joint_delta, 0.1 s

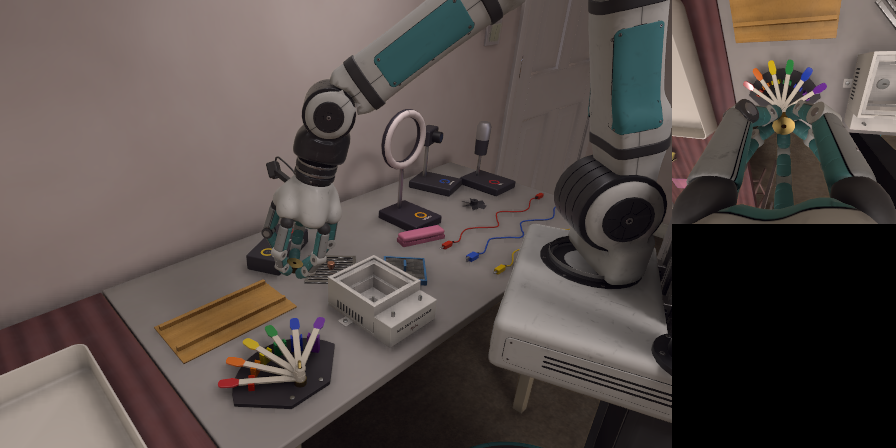R joints -27 4 123 -1 39 -166, 477 208 204, 21 9 -97, -95 -21 -22, 21, tips 0 -18 147, 17 -5 147, 10 15 147, -12 16 148, -18 -5 146. Torso joints 608. Base. Camera 119 756 611, 41 -79 -46, -89 -46 0

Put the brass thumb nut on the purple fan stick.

R449557461504550488485t500514492i482509490m491483489r510480488l518506489
